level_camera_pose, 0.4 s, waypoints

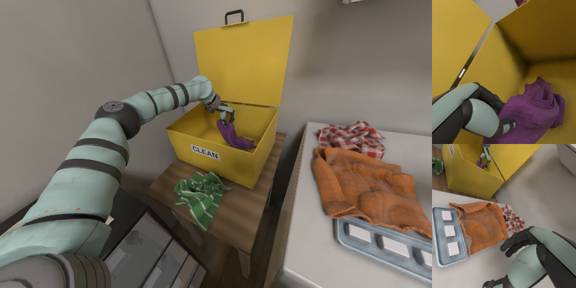R 393 230 25, 0 100 0, -2 0 100, 51, tips 12 8 104, 18 71 105, 3 71 105. L -3 356 547, -8 100 -4, -90 -8 -44, 2, tips 14 -33 104, 17 -49 105, 4 -47 104. Base. Head 30 25. Camera 472, -10 64 76, 99 15 0
R598558256500600500498500600051t500500500i500500500m500500500 L499589387492600496410492456002t500500500i500500500m500500500 B500500500 E500500

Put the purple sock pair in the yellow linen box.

L492596388492600496410492456000t504469483i500522489m500510495 E499500
